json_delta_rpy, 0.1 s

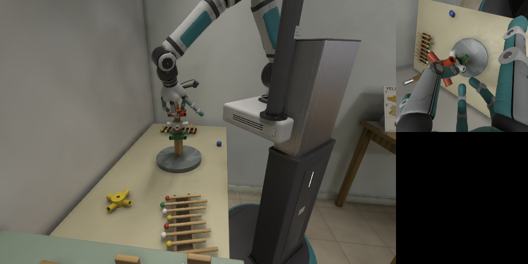R 312 349 310, 26 -35 -90, -15 91 -40, 30, tips 0 -22 146, 110 -36 132, 14 18 146, -14 19 146, -112 -36 129. Base. Camera -415 747 576, 75 -52 -41, -57 -82 0

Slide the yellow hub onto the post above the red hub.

{"arm": {"position": {"x": -10.3, "y": 16.0, "z": -7.9}, "rotation": {"roll": 1.8, "pitch": -0.3, "yaw": -7.1}, "grip": 0.20}}
